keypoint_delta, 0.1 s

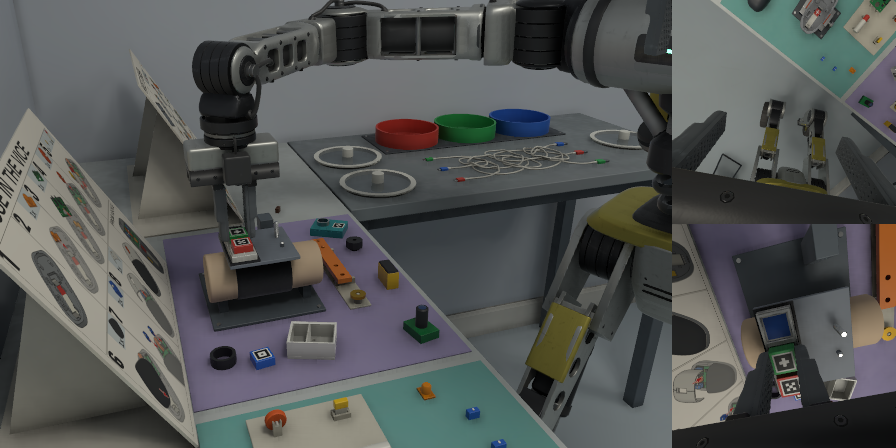R -133 334 738, 0 100 0, 95 0 32, 23. L 285 62 440, 0 100 0, -67 0 74, 110. Base. Camera 454, 0 41 91, 100 1 0

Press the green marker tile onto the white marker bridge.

R500507500522500507478500493 L500501500 B500500500
